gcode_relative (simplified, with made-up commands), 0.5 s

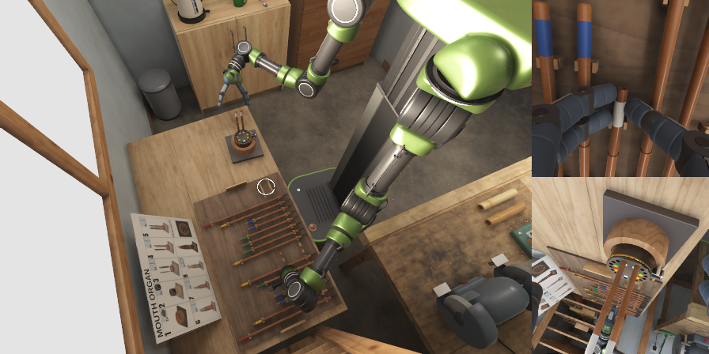R 464 -379 936, 18 66 -73, -91 -18 -38, 126, tips 0 -75 146, 12 74 147, -12 74 147. L 452 429 790, 0 2 -100, 11 -99 -2, 7, tips 0 12 146, 12 -11 147, -12 -14 146. Base. Camera 559 502 1911, -12 -43 -90, -96 28 0

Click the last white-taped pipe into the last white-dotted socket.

T1 G91 G1 X0.0 Y-0.3 Z-0.1
T2 G91 G1 X-0.6 Y0.0 Z15.9 A0.0 B0.0 C0.0 S0.2
T2 M100 (thumb) 0.0 -12.3 -6.7
T2 M100 (index) 0.0 9.6 -5.4
T2 M100 (middle) 0.0 13.5 -5.0
